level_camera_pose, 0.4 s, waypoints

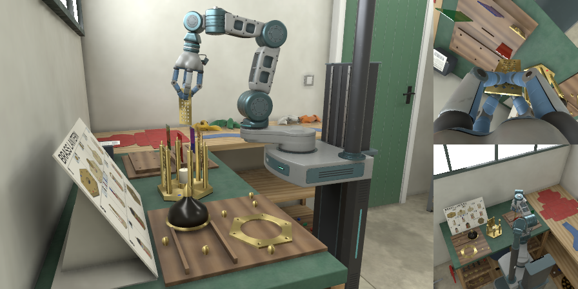R -121 94 1181, -17 98 3, 18 6 -98, 2, tips 0 -11 155, 11 0 157, 0 11 156, -11 0 156. Base. Camera 394, 0 24 97, 100 1 0
R470523545483598503518506402002t500500500i500500500m500500500r500500500 B500500500

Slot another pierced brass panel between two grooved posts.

R475525504484599494561505421000t500521485i463500470m501464471r535500472
